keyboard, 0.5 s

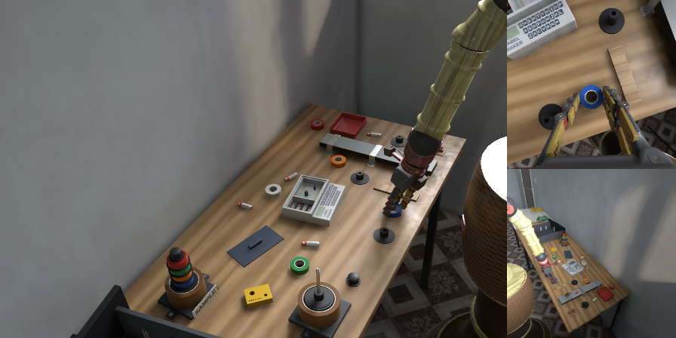R 295 1052 1127, -18 96 21, 77 0 64, 49. Base. Camera 1082, -7 61 79, 99 11 0

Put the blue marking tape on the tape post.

> r9 s1 x10
